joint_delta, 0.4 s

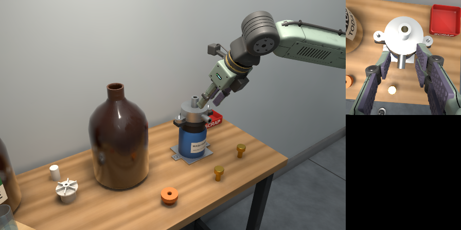R joints 46 102 -67 123 85 -88 -122, 693 154 213, 49 16 -85, 37 -93 4, 40. Torso joints 589. Base. Camera 50 493 584, 81 -30 -51, -33 -94 3

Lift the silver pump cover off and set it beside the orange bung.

R484481468487407543540500
